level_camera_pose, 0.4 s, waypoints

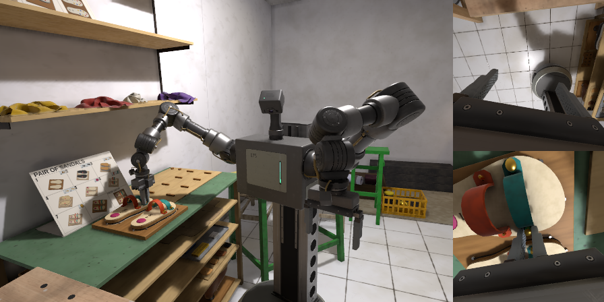R -413 508 1263, 0 100 0, 42 0 91, 13. L 247 377 648, 0 100 0, -72 0 69, 110. Base. Camera 568, -1 22 98, 100 5 0
R397627566500600500542500591013 L562594412500600500428500569110 B500500500

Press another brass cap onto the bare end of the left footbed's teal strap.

R397627566500600500542500591000
